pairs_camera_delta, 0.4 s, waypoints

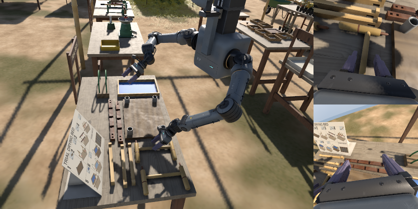R -208 -182 1550, -75 66 -2, -48 -53 70, 94. L -15 259 1430, -69 63 34, -13 -58 80, 50. Base. Camera 1079, 6 -81 -58

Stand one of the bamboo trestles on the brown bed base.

R: position x=+0 y=+0 z=+0 | L: position x=-1 y=+18 z=+12 | base forward=+0 left=+0 turn_left=+0.0
